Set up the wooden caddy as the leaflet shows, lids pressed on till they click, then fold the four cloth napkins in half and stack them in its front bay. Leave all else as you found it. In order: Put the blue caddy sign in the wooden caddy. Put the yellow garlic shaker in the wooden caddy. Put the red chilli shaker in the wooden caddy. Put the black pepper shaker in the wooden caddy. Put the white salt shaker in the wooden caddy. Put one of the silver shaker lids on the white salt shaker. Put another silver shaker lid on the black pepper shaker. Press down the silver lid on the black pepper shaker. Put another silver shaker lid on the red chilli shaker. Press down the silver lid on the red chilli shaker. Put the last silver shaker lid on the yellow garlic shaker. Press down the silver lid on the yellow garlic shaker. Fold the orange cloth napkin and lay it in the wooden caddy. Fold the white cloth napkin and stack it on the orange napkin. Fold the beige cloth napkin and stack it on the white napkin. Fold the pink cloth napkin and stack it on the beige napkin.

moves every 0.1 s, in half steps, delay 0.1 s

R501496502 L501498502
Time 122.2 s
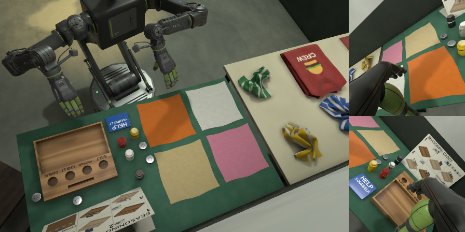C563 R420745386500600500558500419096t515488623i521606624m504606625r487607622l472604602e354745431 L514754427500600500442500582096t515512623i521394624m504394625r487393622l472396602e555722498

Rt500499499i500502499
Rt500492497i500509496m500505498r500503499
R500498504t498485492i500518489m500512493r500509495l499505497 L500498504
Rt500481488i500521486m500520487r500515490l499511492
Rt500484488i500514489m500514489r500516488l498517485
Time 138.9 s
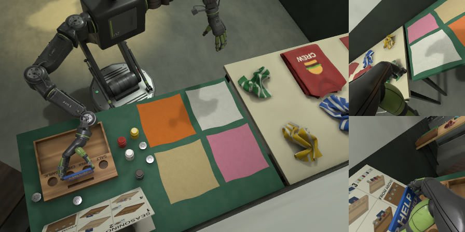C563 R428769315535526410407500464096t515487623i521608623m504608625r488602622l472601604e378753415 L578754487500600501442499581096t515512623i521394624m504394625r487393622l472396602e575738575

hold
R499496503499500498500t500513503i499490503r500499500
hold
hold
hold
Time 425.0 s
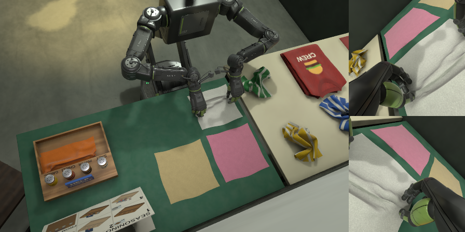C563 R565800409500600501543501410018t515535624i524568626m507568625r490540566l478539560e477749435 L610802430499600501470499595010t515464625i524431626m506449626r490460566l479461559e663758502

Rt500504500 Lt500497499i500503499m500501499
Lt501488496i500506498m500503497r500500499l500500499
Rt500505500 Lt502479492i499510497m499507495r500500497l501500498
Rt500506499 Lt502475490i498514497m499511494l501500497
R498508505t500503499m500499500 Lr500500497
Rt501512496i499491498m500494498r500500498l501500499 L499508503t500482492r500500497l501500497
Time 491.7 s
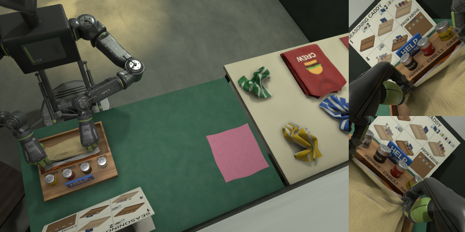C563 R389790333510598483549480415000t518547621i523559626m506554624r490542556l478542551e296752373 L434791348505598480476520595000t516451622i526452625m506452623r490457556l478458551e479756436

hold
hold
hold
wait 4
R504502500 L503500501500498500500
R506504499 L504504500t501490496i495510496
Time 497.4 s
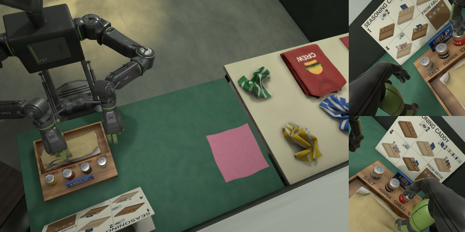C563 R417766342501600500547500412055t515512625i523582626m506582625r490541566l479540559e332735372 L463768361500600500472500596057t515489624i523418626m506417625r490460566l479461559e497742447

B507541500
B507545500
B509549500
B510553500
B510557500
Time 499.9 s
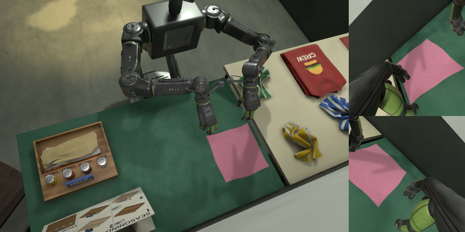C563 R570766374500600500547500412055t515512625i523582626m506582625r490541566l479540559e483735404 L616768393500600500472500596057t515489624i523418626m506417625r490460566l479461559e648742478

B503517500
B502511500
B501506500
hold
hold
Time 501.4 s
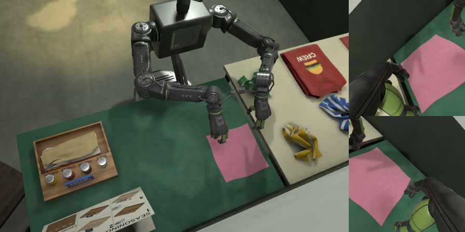C563 R580774364500600501545501411065t515507625i523587626m506587625r490541566l479540559e496740406 L627775381499600501474499597066t515493624i523413626m506413625r490460566l479461559e648746473

R513536465500502500500 L513534461500502500500
R514536467500502500500 L514534463499502498500
R512536468 L514536467499502498500
R511536471498502501500 L512540468500502500500
R510540472 L510540469
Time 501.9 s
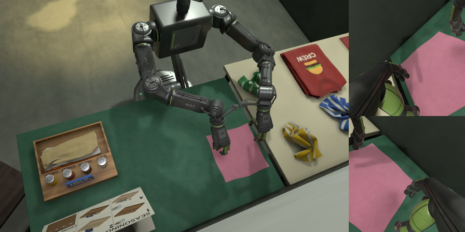C563 R584786353499600502543502410065t515507625i523587626m506587625r490541566l479540559e504745407 L631787370499600502476498597066t515493624i523413626m506413625r490460566l479461559e642750466

R508542473 L510542472
R507540480 L509544479
R505540488e519514505 L506542485
R502532495 L502534492e487512493
R499522498 L499524498e493506495
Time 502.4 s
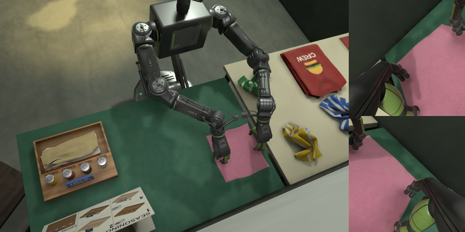C563 R586797348499600501543502410065t515507625i523587626m506587625r490541566l479540559e509750408 L634799364499600502477498597066t515493624i523413626m506413625r490460566l479461559e637755463

R500512500 L498510501
hold
hold
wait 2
R496496502
hold
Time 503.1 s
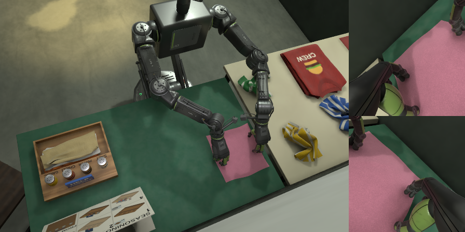C563 R587799348499600501543501410065t515507625i523587626m506587625r490541566l479540559e510751408 L634801364499600502476498597066t515493624i523413626m506413625r490460566l479461559e637755463

R496496502
hold
hold
hold
R499502503 L499500503
R503510505 L502510504
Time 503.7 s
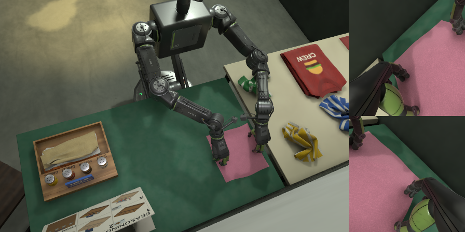C563 R587800348499600501543501410065t515507625i523587626m506587625r490541566l479540559e510751408 L634801364499600502476498597066t515493624i523413626m506413625r490460566l479461559e637755463

R505518504 L502518504
R503520505 L499520503
R500524504m501501500 L499524503
L501524502m500499501
R502522504t501499499i501501499 Li501500500
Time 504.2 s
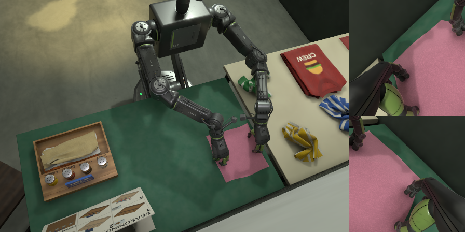C563 R587800348500600500543500410065t515507625i523587626m506587625r490541566l479540559e511752409 L634802364500600500477500597066t515494624i523413626m506413625r490460566l479461559e637756463

hold
Rt501498500i502500500m501501501 Lt501500500
Li501499500
Lm501498502
hold
Rm502501501 Lm500497502
Lt501499501i501498500
L500522504503500501500
Rt501505500i500497500m500498500 Lt501493500i500503500m500502500
Rt501517499i499492500m500493499r500500497l500500498 Lt501482499i499509500m500508499r500500498l500500498
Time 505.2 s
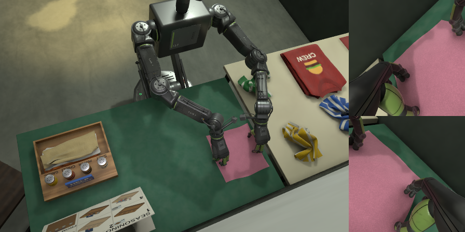C563 R587800348500600500542500409065t515507624i524587625m506587625r490541566l479540559e511752409 L634802364500600499476501597066t515494625i525413625m506413625r490460566l479461559e637757463

Rt502527497i499486500m500487499 L501522502t502471496i498515499m500514498r500500497
Rt502530496i499485499m500486498r500500497l501500497 Lt502467495i498514499m500516498r500500497l501500497
Rt503530494i499481498m500488498r500500497 Lt503468493i499516498m500514497r500500497
Rt502516496i499481498m500491499l501501498 Lt502481495i499516498m500510498r500500497l501499498
Rt500504500i500484499r500500497l500500498 Lt500498500m500506500r500500497l500500498
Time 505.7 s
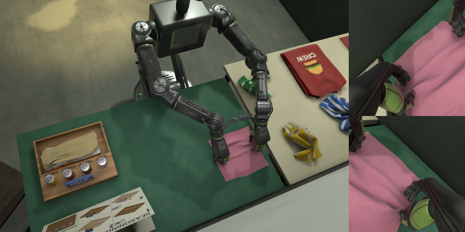C563 R588800347501600499543499410023t517537620i523580625m506571623r490540562l479540556e511752409 L634802363499600499476501597019t517461619i523424624m506431622r490460562l479460556e637757463

Rt499495502m500498501l500500498 Lt499506504i500510500m500501502r500500497l500500498
Rt499498502i500485499m500498501r500500497l500500498 Lm500500502l500500498
Rt500497502i500486499m500499501l500501498 L499520510t499506502r500499497l500499498
R496522509t501507498i499481498m500495499r499501498 L499522510t500497499i499513498m500504499r500499498l500499498
Rt501515494i498477496m500492497l500501499 Lt501493498i499515498m500505499
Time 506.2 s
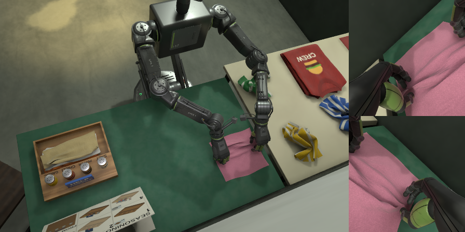C563 R588800347501600498542498410019t516537621i524579626m506565623r490541558l479541552e510752409 L634802363500600497476502597021t516466622i524425625m506435624r490459558l479459552e637757464

Rt501516494i498476496m500491497r500501499l500501499 L499524510t501486495i498519497m500508498r500498499l500499499
Ri498476495r500501499 Lt502484494i498521496m499508497
Rt501506498i498479495m499495499r500501499 Lt501487494i498522495m499507497
Rt501505498i498481495m499494498l500500499 Lt501492497i498522495m500505498r499499499
Rt501507497i498482495m500493498r500501499 Lm500506498
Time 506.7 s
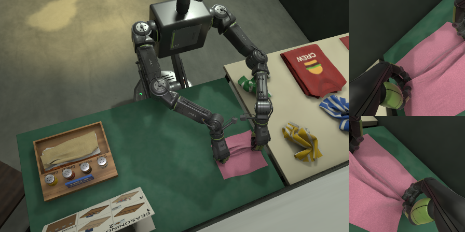C563 R588800347501600499543498410000t517550617i523566625m505557622r490542557l478542551e510752409 L634802363499600497476503597000t518449616i524433625m505443621r490457556l478458551e637757464

R494522510i498483496m500493498 Lt500495499i497517496l500500499
Rt500508497i498483496m500493498 Lt499495498i497516495m500507498
Rt500509496i498482495 Lt499494498i497517495m500507498
Rt501510495m500492497 Lt499494497i498518495
Rt501511495i498482494 Lt499493497m500507497
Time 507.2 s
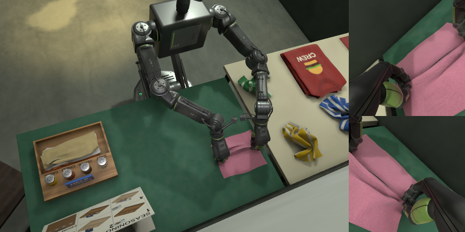C563 R588800347501600499543499410000t518549618i523564625m506556622r490543556l478542551e510752409 L634802363499600497476503597000t519448617i524436625m506446622r490457556l478458551e637757463

Lt499492497i498518495m500508497
Ri498482494m499491497 Lt499492496i497518494
Ri498481494 Lt499491496i497519494m499509496
Rt500512494m499491496 Li496519494
hold
Rt500513494m500491496 Lt499490495i496520493m500508496
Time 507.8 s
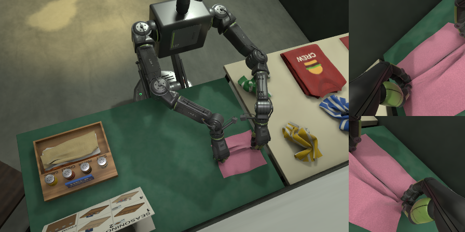C563 R588800347501600499543499410000t518549619i525563626m506555623r490543556l478542551e510752409 L634802363499600497476503597000t519448618i524437626m506447623r490457556l478458551e637757463

hold
R496524509m499491496
Ri496481494 Lm499509495
Rt499511495i497482494m499492496 Lt498492496i497519494m499508496
R496522509t499509496i497483495m500494497 L499524510t498494498i497518495m499507497
R495518507t499508497 L499520510t498495498i497517495m499506497
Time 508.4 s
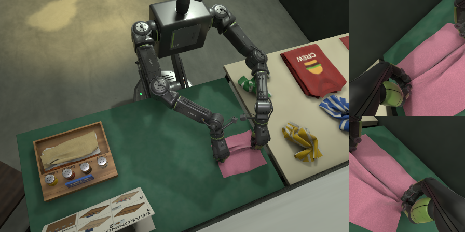C563 R588800347501600499543499410000t519549619i524563626m506554623r490543556l478542551e510752409 L634802363499600497476503597000t520448618i524437626m506447623r490457556l478458551e637757463

R497514506t499507497i497484495m500495498 L499518510t498495498
R497512506t499506497 L499514510t498495498
R495506507 L499508510t498496499
R495500507t499506498m500496498 L500504509m500505498
R496496505 L500498509i498516495
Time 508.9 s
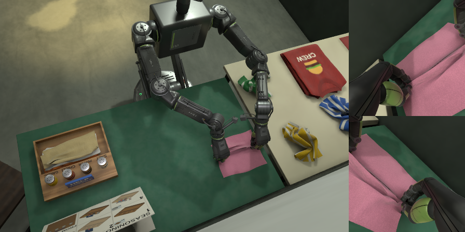C563 R588800348500600501543500410000t518548620i524562626m506553623r490543556l478542551e510751409 L634802363499600499476501597000t519448619i524437627m505448623r490457556l478458551e637756463

R496490502i498487496 L499492507
R496484502t499507497i498487496 L500484504m500505497
R499480503 L498478501
R498476501t500508497m500498500 L498476501
R498474501 L499474503
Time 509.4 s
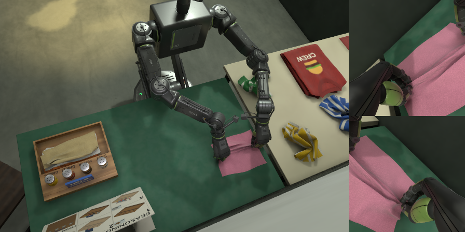C563 R588796348499600501543501410000t517547621i524558626m506550622r490543556l478542551e511749409 L634799364500600501476499597000t520449620i525438627m506449624r490457556l478458551e637754463

R498472501 L499470503
R498470501t500509496i498488496m500498499 L498468501
R498468501 L498470501
R498468501 L498470501
R498470501 L498470501
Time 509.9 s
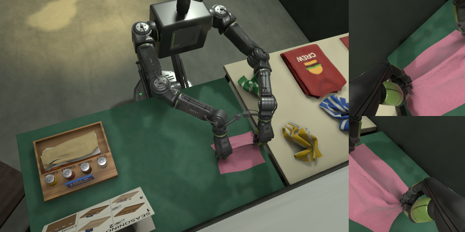C563 R588789348499600501543501410000t517548621i525556626m506550622r490543556l478542551e511746409 L634791364500600501476499597000t520449620i525438627m506449624r490457556l478458551e637751462

R498478501 L498476501
R499488503m500497499
hold
Rt498494504i499496501m500500503r500498510l501497509
hold
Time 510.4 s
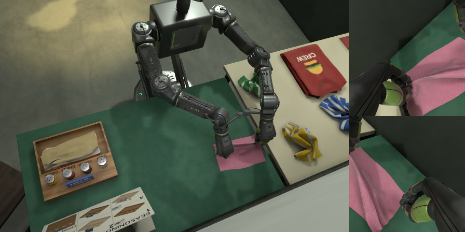C563 R588785347499600501543501410000t517548622i524554626m506550623r490542558l479540553e511744409 L634788363500600501476499597000t520449620i525438627m506449624r490457556l478458551e637749462

Rt498494502i499498499m500503501
R499498503t499497500i500500499m500502500
R502498504497498499500t499487501i501509501m501513502
R506498506496496497500t499472502i503527502m501526503
R508498507494494494500t500466501i502536500m500528501
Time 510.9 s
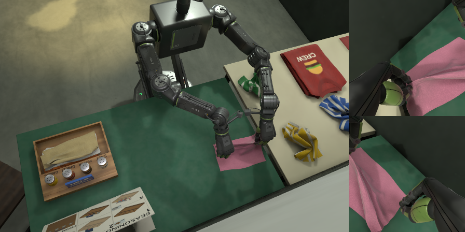C563 R588785348500600500544500410004t515537624i524555627m506558626r490541566l479539560e511745409 L634788363500600501476499597000t520449620i525438627m506449624r490457556l478458551e637749462

R511498508492492493500i500526498m500520499
R513498511491490496500t500487499i498514497m500514499
R517498514490490494500i498505498m500508499
R518498513490490494500i499502499
R517498511492490493500
